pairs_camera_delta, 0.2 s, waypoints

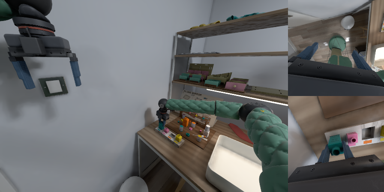R 162 252 875, 1 91 42, 62 32 -71, 38. L -268 -39 289, 0 94 35, 96 -9 26, 110. Base. Camera 630, 0 -93 -36

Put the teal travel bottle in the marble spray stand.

R: position x=+0 y=+2 z=+1 rotation rx=-1.1 ry=-0.1 rz=+0.3 grip=-6 | L: position x=+0 y=+0 z=-1 rotation rx=+0.1 ry=+0.0 rz=+0.0 | base forward=+0 left=+0 turn_left=+0.0
